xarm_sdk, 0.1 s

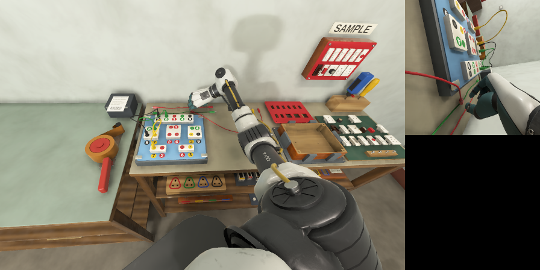R 603 -422 47, 57 6 -82, 6 99 12, 5, tips 15 32 125, 15 61 126, 6 43 74, -10 40 66, -22 39 59. Base. Head -38 46. Camera 96 -54 578, 48 -42 -77, -61 -79 5
arm.set_servo_cartesian([603.4, -421.7, 47.1, 171.9, 34.1, 172.2])
arm.set_gripper_position(44)
arm.move_thumb(14.7, 32.3, 124.6)
arm.move_index(15.3, 61.3, 125.9)
arm.move_middle(6.5, 43.1, 74.0)
arm.move_ring(-10.0, 39.8, 65.9)
arm.move_little(-21.6, 38.7, 59.2)
base.move(0.0, 0.0, 0.0)
head.move(-37.9, 46.2)

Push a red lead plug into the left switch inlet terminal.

arm.set_servo_cartesian([600.0, -424.9, 32.7, 163.9, 34.7, 167.6])
arm.set_gripper_position(49)
arm.move_thumb(14.5, 32.8, 124.6)
arm.move_index(15.0, 61.2, 125.8)
arm.move_middle(6.4, 43.1, 74.0)
arm.move_ring(-10.0, 39.9, 65.3)
arm.move_little(-21.3, 38.5, 59.1)
base.move(0.2, 0.0, 0.0)
